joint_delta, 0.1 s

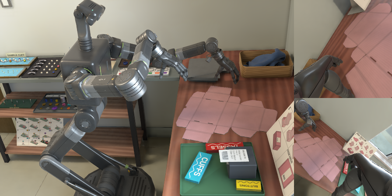R joints 110 30 -79 117 -106 98 -96, 433 -57 299, 0 0 -100, 100 0 0, 96, tips 15 -12 123, 21 106 124, 4 106 125, -13 107 122, -28 104 102. L joints 66 17 -19 48 28 -77 -20, 691 295 85, -8 17 -98, -94 32 13, 96, tips 15 12 123, 21 -106 124, 4 -106 125, -12 -107 122, -28 -104 102. Torso joints 271. Base. Camera 616 -1488 1083, -18 83 -52, 98 16 -10

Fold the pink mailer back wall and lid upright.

L504494502488495502492500 B500500500
